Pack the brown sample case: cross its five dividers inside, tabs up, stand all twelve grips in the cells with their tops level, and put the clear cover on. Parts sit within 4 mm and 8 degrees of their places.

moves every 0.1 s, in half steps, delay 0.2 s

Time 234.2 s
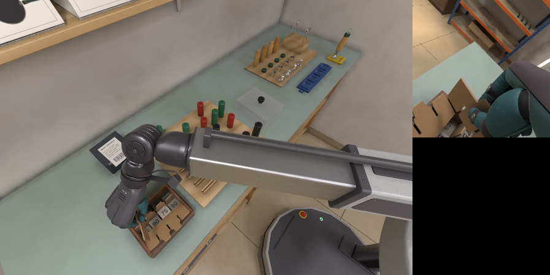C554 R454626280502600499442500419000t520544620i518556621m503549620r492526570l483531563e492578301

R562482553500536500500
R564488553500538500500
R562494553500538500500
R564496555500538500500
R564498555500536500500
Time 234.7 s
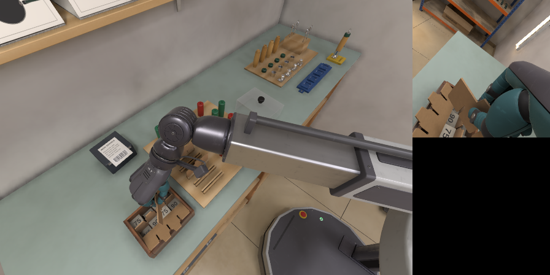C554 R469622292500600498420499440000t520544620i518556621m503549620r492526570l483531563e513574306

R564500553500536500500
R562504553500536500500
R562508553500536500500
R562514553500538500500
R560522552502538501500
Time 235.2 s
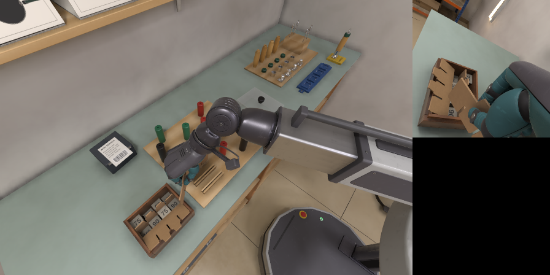C554 R484622304499600498406499467000t520544620i518556621m503549620r492526570l483531563e531575310

R557534549502538501500
R550544545500536500500
R542556538500536500500
R534564531502536501500
R525572521502538501500
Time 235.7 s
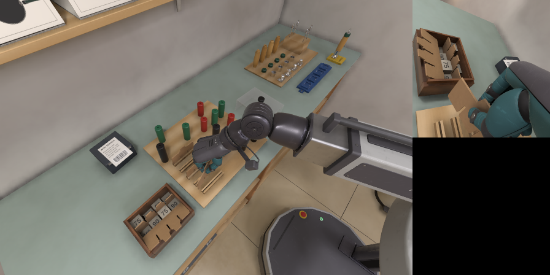C554 R499630316498600498400498500000t520544620i518556621m503549620r492526570l483531563e550581312

R516574514502536501500
R506562506500524500500
R503548503501514498500
R499526502
R499508502
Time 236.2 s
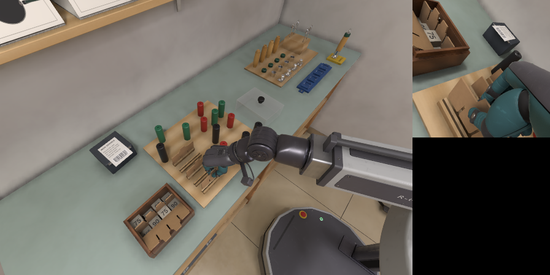C554 R504647320497600499404497528000t521544620i518556621m503548620r492526570l483531563e556595308

R499502502500500500500
hold
R501500503
R503502503498494499500
R503504505497488501500
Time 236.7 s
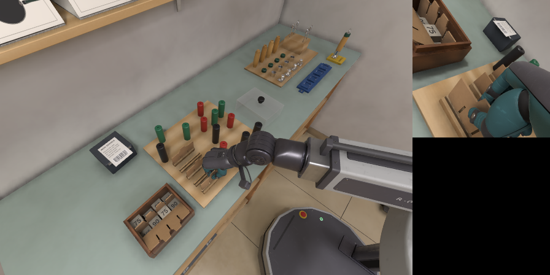C554 R504650320497600499405498530000t521544620i518556621m503548620r492526570l483531563e556598307

R501504504497490501500
hold
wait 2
R499500502500498500500
hold
R499502502498498499500
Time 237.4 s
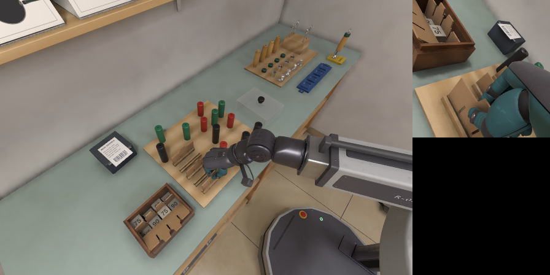C554 R504650320497600498403498524000t521544620i518556621m503548620r492526570l483531563e556599309

R501508503
R501512503
R501512503497500501500
R501510504497500503500
R503510505496500505500
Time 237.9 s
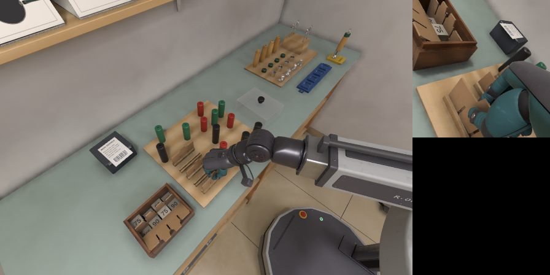C554 R504652320497600497403498523000t521544620i518556621m503548620r492526570l483531563e556600310

R504510506494500506500
R504512506494500504500
R503510505497500503500
hold
hold
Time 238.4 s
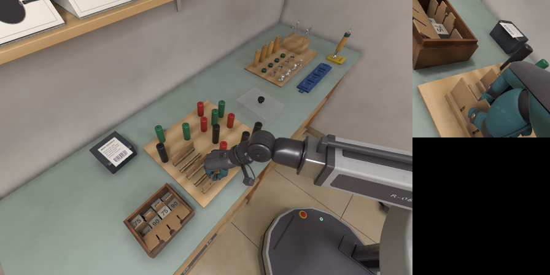C554 R504655320494600493403495523000t521544620i518556621m503548620r492526570l483531563e558603311

R501502503498502499500t499517491i501489496m501494496
R502502501t500504498i500497499m500499499r500500499l500500501
Rt500499500i500501500m500501500r500500501l500500501
Rr500500499l501500500
R499502502t500499500m500501500r500500499l501500500
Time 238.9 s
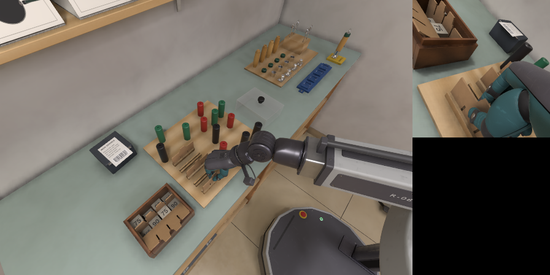C554 R505655320493599492403495524000t521544620i518557621m502549620r492526570l483531563e559603312

Ri500501500m500501500r500500499
Rt499496500i500504500m499505500r500501500l500500501
Rt497488501i501510501m500512501r500501502l500500502
Rt495486501i503513501m500514502l500500504
Rt495490501i503509501m502511502r499503505l500500504
Ri503503501
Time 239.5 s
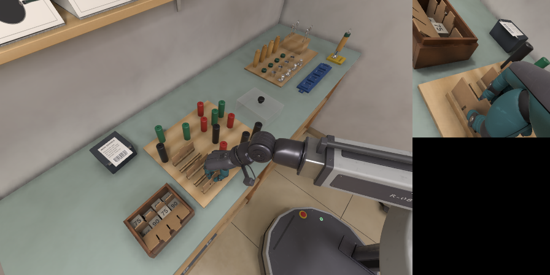C554 R505655320493599492403495524011t520535621i518565622m502558621r492527572l483530564e559604311

Rt498499501i503498501m503503501l500501503
Rr500501501
Ri502497499r500501501l500501502
Ri501498499r500501501l500501502
hold
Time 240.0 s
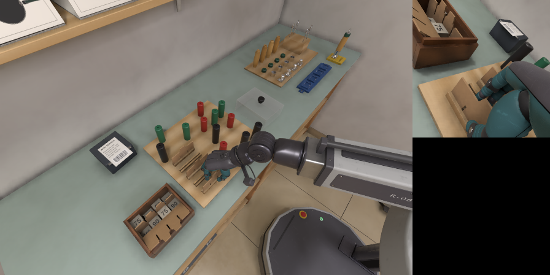C554 R505655320493599492403495524025t515528622i523569624m505566623r491530577l483531568e559604311

Rl500501502
hold
hold
hold
hold
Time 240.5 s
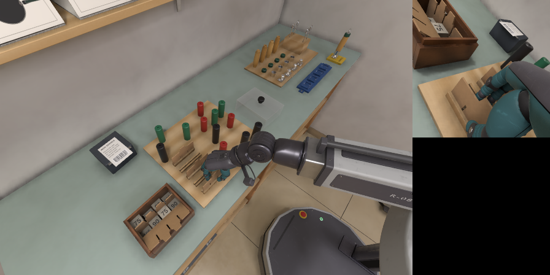C554 R505655320493599492403495524024t515528622i524567623m506567623r491531578l482532570e559604311

hold
R501478503
R499454502501502503500
R496432501504504508500
R491426497506508513500
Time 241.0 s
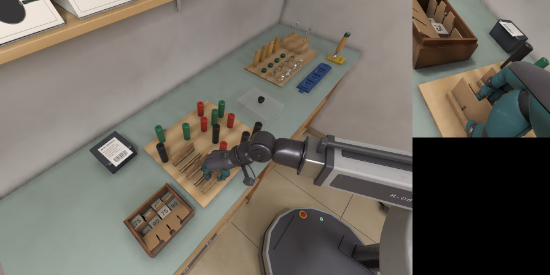C554 R505654320493599492403495524024t515528622i524567623m506567623r491531578l482532570e559602311

R465430490508512520500
R439444481513514525500
R419460470514516528500
R412472460514516528500
R412484449514516528500
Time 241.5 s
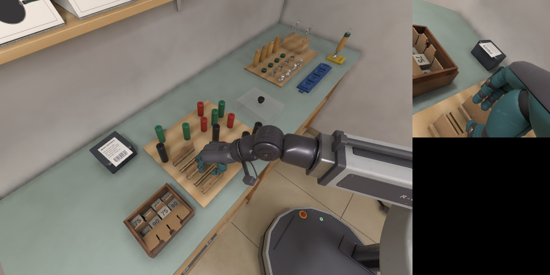C554 R495636317477597502408478532024t515528622i524567623m506567623r491531578l482532570e556592302

R416490438516516527500
R428494425518516527500
R442498415518516527500
R464502414518516527500
R483508414520516528500
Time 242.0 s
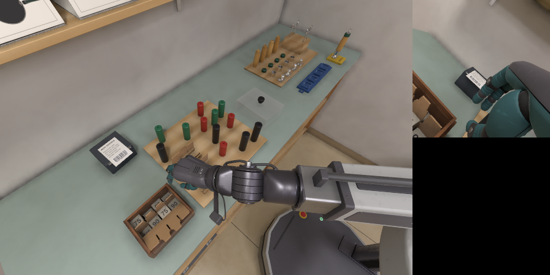C554 R474632302458588520421453540024t515528622i524567623m506567623r491531578l482532570e542599279

R505510417520516528500
R523514425521516526500
R537522434521516524500
R546532446524516523500
R543544462522516522500
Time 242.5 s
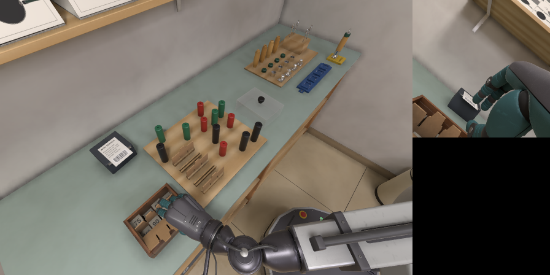C554 R472633283445573540439432540024t515528622i524567623m506567623r491531578l482532570e543611258

R536554474521516520500
R522550486518514517500
R510538497513510511500
R503524503507506504500
hold
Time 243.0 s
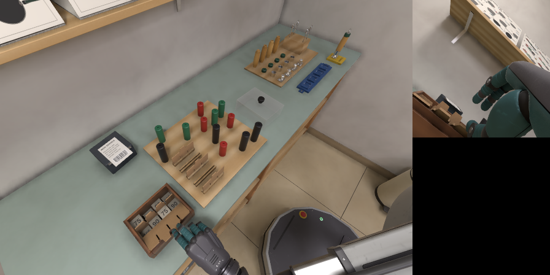C554 R481644273439550561460414530024t515528622i524567623m506567623r491531578l482532570e548634243

hold
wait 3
R499500504
hold
hold
hold
